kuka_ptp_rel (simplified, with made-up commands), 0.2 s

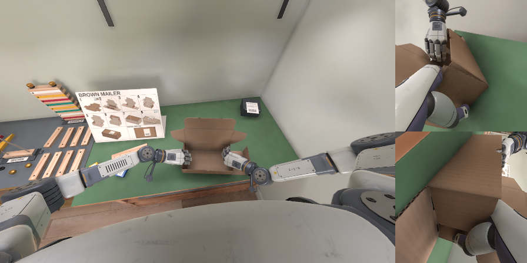R joints 52 62 -121 113 -66 -45 58, 420 -227 46, 85 -15 -51, 18 98 1, 0, tips 15 39 124, 21 50 126, 4 50 125, -13 49 120, -28 49 109. L joints 40 40 -82 94 106 -28 -92, 415 20 17, 24 -35 -91, 26 92 -28, 17, tips 14 -36 122, 21 -68 125, 4 -68 124, -12 -68 121, -27 -71 109. Torso joints 773. Base. Head -9 54. Camera 120 -10 705, 58 -9 -81, -15 -99 0

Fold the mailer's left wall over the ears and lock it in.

R: PTP_REL {A1 0.02, A2 -0.03, A3 0.01, A4 0.00, A5 0.07, A6 0.01, A7 -0.05}
L: PTP_REL {A1 -0.11, A2 0.02, A3 0.11, A4 -0.15, A5 0.25, A6 -0.10, A7 -0.35}
L: GRIP(0.5)
L: SET_thumb({thumb_x 0.8, thumb_y -3.2, thumb_z -2.6})
L: SET_index({index_x 0.2, index_y 1.6, index_z -1.0})
L: SET_middle({middle_x 0.0, middle_y 1.3, middle_z -0.6})
L: SET_ring({ring_x 0.0, ring_y 1.1, ring_z 0.1})
